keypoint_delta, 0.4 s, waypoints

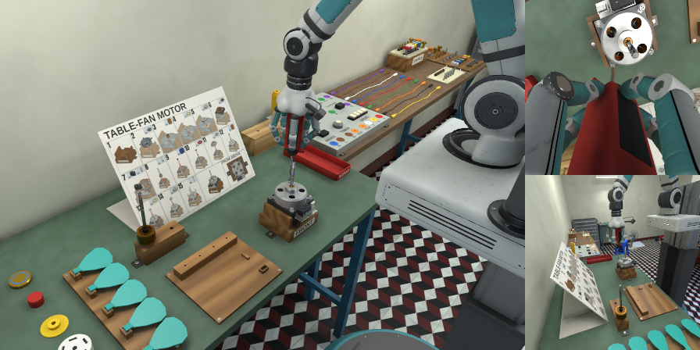R 103 525 928, 0 100 0, -89 0 45, 41, tips 0 -27 147, 25 -9 146, 16 22 146, -18 25 146, -27 -9 146. Base. Camera 761, 2 57 82, 100 -4 0

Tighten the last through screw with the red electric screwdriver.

R499508498488500508514500496t500531480i460512468m482466474r517468478l540502473
